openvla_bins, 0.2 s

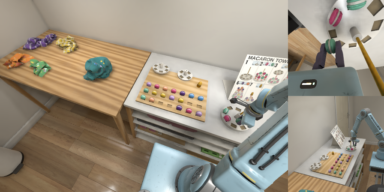R 534 128 671, 0 58 81, 56 -67 48, 24. Base. Camera 712, 0 -57 -82

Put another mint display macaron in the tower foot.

129 133 132 128 128 128 64 128 128 128
